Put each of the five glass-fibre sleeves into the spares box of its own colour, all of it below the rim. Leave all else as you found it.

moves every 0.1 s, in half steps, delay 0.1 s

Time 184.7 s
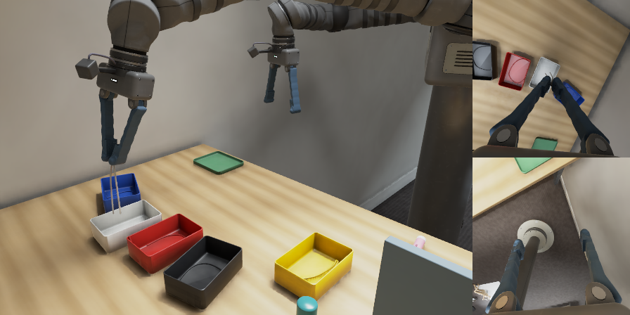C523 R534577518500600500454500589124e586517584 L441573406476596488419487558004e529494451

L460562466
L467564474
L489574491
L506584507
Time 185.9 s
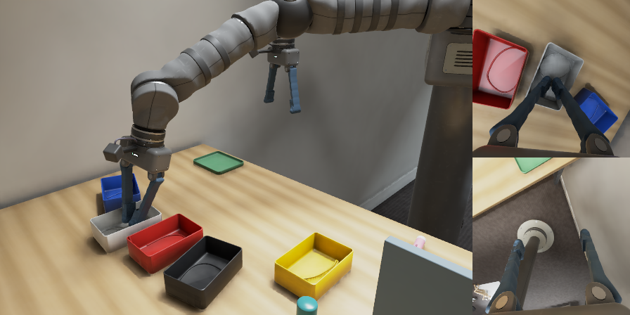C523 R534577518500600500454500589124e586517584 L446606410475596488419486558004e528509455

L503502503
hold
hold
hold
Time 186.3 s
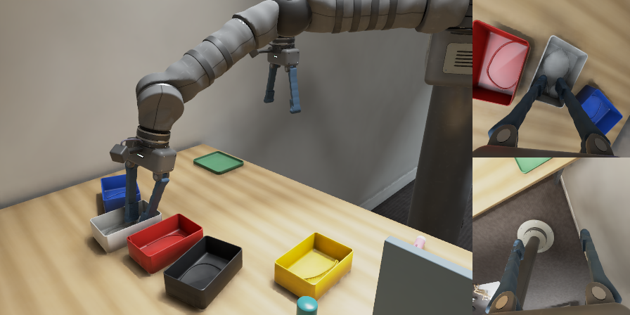C523 R534577518500600500454500589124e586517584 L447607411475596487419487558020e529509457

hold
L502476501
L506450502
L513410505
L525386508502500496540e512402529
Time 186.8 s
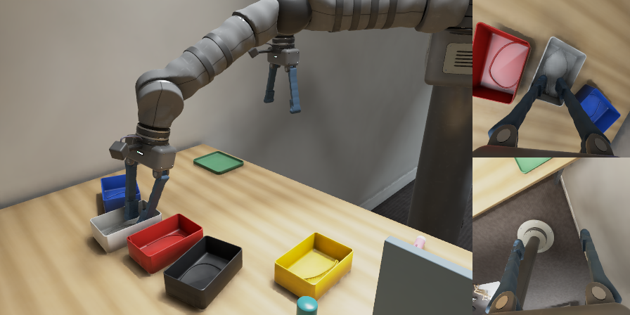C523 R534577518500600500454500589124e586517584 L448603411475596487419486558020e529504460

L539372511502500494540e519386534
L553370513503500493540e525382534
L569376515504500491540e534384538
L578382516505500489540
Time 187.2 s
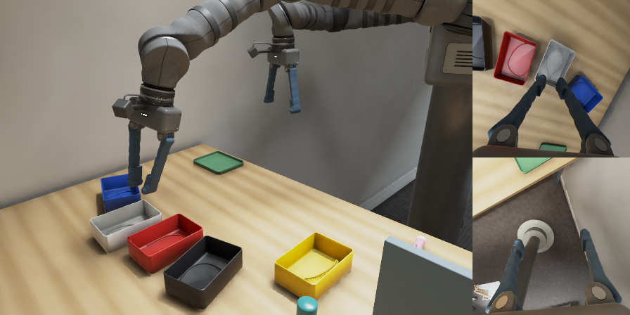C523 R534577518500600500454500589124e586517584 L453585412476596489419487558033e531489464

L574400515505500489540
L560422511504500491540
L538452507503500493540
L518478503502500494540
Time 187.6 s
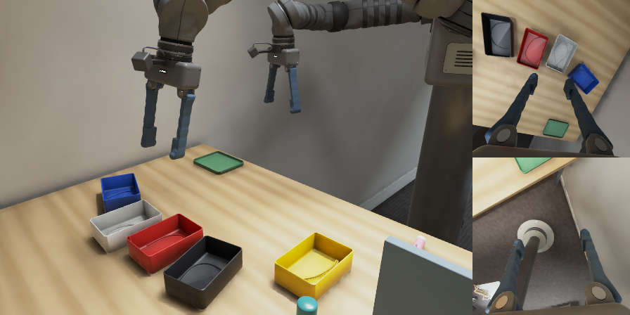C523 R534577518500600500454500589124e586517584 L465566415481598491419489557061e538471471

L506494500502500496540
L501500498499500497529
hold
L500500500
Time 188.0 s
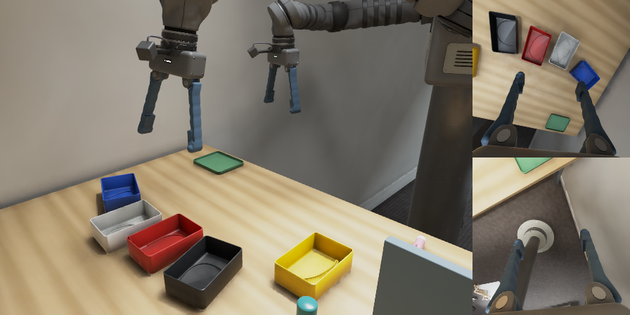C523 R534577518500600500454500589124e586517584 L467564415482598492419490557123e538471470

L500500500500500500500
hold
hold
L493516484502500501460
L484534465504500502460
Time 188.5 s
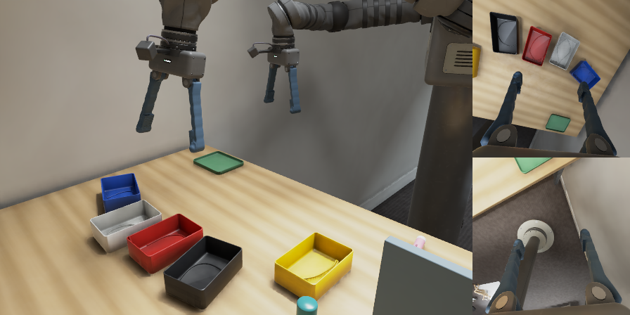C523 R534577518500600500454500589124e586517584 L467564415483598491419491558124e538471470

L472562437506500502460
L462580418507500503500e459562404
L457594405507500505460e460576387
L456598402509502506460
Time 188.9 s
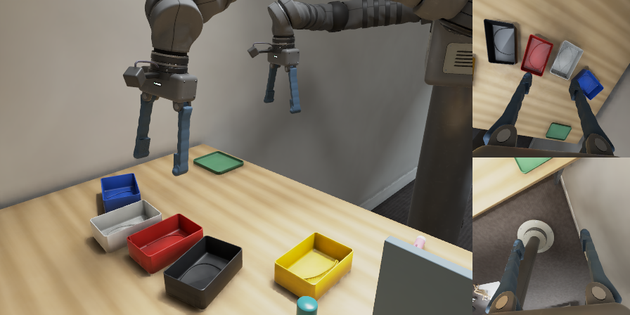C523 R534577518500600500454500589124e586517584 L462574405482598494419489557084e534477461

L461598411506502507460
L467596426506500507460
L479588450
L486580471503500503460
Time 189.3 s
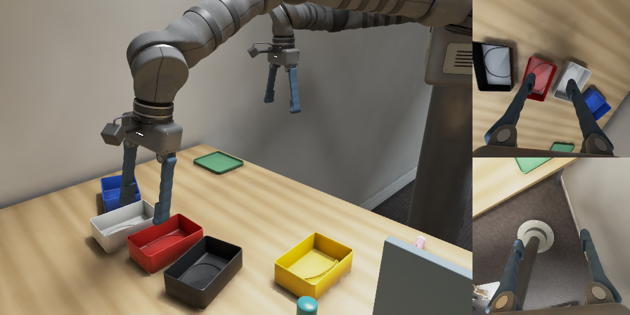C523 R534577518500600500454500589124e586517584 L456590391480598498419485557057e529493442

L492568488501500503460
L497558497499500502470
L498550499499500502500e499544502
L499544502
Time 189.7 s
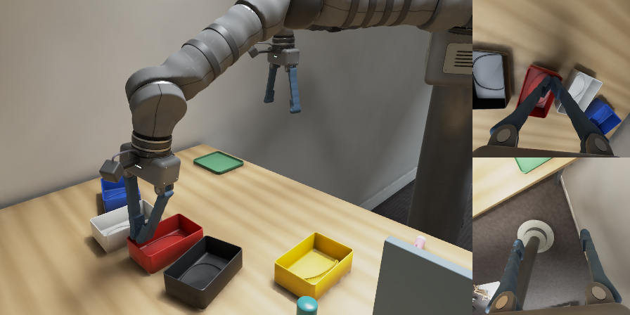C523 R534577518500600500454500589124e586517584 L455602388480598499419484557000e529504436

L504538502
L510530502
L514518503
L514508503
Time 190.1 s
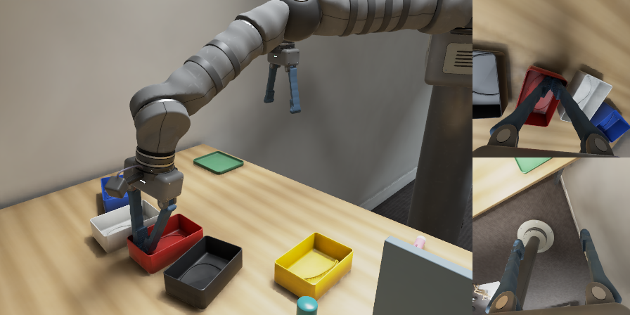C523 R534577518500600500454500589124e586517584 L456608389479598499420484557000e529509437

hold
L506500502
hold
hold
